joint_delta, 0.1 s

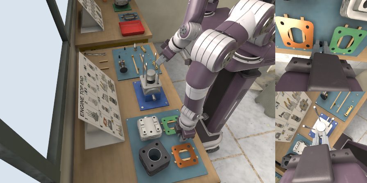R joints -54 27 28 98 -46 44 141, 355 33 260, 34 -38 -86, -74 -67 0, 11. L joints 28 61 28 99 0 -8 -30, 318 326 23, -1 0 -100, -4 -100 0, 14. Torso joints 822. Base. Camera 587 657 787, -12 -65 -75, -98 21 -2

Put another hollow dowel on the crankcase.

R465530512473457561565497 L501499500500493498506498 B500500500
